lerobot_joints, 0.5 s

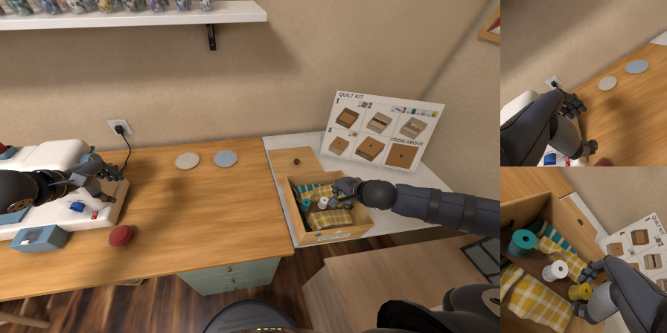R joints 45 81 -76 123 24 -56 63, 439 -383 84, 0 -21 -98, 100 -1 0, 37, tips 14 20 124, 24 72 125, 6 72 125, -10 41 57, -22 41 51. L joints 33 83 -39 126 53 -51 53, 488 324 226, 13 -14 -98, -99 1 -14, 54, tips 15 -12 125, 21 -81 125, 4 -81 125, -13 -82 122, -28 -84 109. Torso joints 699. Base. Head -8 48. Camera 128 -11 659, 66 -9 -74, -14 -99 0
{"right_j1.pos": 44.6, "right_j2.pos": 80.8, "right_j3.pos": -76.4, "right_j4.pos": 122.8, "right_j5.pos": 24.1, "right_j6.pos": -55.5, "right_j7.pos": 63.0, "right_grip.pos": 38, "right_thumb_x.pos": 14.5, "right_thumb_y.pos": 20.2, "right_thumb_z.pos": 123.8, "right_index_x.pos": 23.9, "right_index_y.pos": 71.6, "right_index_z.pos": 125.0, "right_middle_x.pos": 5.9, "right_middle_y.pos": 72.3, "right_middle_z.pos": 125.0, "right_ring_x.pos": -9.7, "right_ring_y.pos": 40.8, "right_ring_z.pos": 57.3, "right_little_x.pos": -22.0, "right_little_y.pos": 41.1, "right_little_z.pos": 51.3, "left_j1.pos": 32.6, "left_j2.pos": 83.5, "left_j3.pos": -39.3, "left_j4.pos": 126.4, "left_j5.pos": 53.2, "left_j6.pos": -50.8, "left_j7.pos": 53.0, "left_grip.pos": 57, "left_thumb_x.pos": 14.7, "left_thumb_y.pos": -12.0, "left_thumb_z.pos": 124.5, "left_index_x.pos": 21.2, "left_index_y.pos": -81.3, "left_index_z.pos": 125.2, "left_middle_x.pos": 3.7, "left_middle_y.pos": -81.5, "left_middle_z.pos": 125.3, "left_ring_x.pos": -12.8, "left_ring_y.pos": -81.9, "left_ring_z.pos": 121.9, "left_little_x.pos": -28.0, "left_little_y.pos": -84.4, "left_little_z.pos": 109.3, "t1.pos": 698.8, "forward.pos": 0.0, "left.pos": 0.0, "turn_left.pos": 0.0, "pan.pos": -8.0, "tilt.pos": 47.9}

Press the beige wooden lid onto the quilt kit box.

{"right_j1.pos": 46.2, "right_j2.pos": 82.4, "right_j3.pos": -75.0, "right_j4.pos": 125.0, "right_j5.pos": 27.4, "right_j6.pos": -57.1, "right_j7.pos": 61.0, "right_grip.pos": 44, "right_thumb_x.pos": 14.5, "right_thumb_y.pos": 18.1, "right_thumb_z.pos": 123.7, "right_index_x.pos": 24.0, "right_index_y.pos": 75.4, "right_index_z.pos": 125.0, "right_middle_x.pos": 5.9, "right_middle_y.pos": 75.4, "right_middle_z.pos": 125.0, "right_ring_x.pos": -9.7, "right_ring_y.pos": 40.8, "right_ring_z.pos": 64.0, "right_little_x.pos": -21.1, "right_little_y.pos": 39.4, "right_little_z.pos": 59.5, "left_j1.pos": 32.5, "left_j2.pos": 83.6, "left_j3.pos": -39.3, "left_j4.pos": 126.4, "left_j5.pos": 53.2, "left_j6.pos": -50.6, "left_j7.pos": 53.0, "left_grip.pos": 57, "left_thumb_x.pos": 14.8, "left_thumb_y.pos": -12.2, "left_thumb_z.pos": 124.5, "left_index_x.pos": 21.2, "left_index_y.pos": -81.5, "left_index_z.pos": 125.2, "left_middle_x.pos": 3.8, "left_middle_y.pos": -81.6, "left_middle_z.pos": 125.3, "left_ring_x.pos": -12.8, "left_ring_y.pos": -82.1, "left_ring_z.pos": 121.9, "left_little_x.pos": -27.9, "left_little_y.pos": -84.4, "left_little_z.pos": 109.3, "t1.pos": 698.9, "forward.pos": 0.0, "left.pos": 0.0, "turn_left.pos": 0.0, "pan.pos": -7.9, "tilt.pos": 47.9}
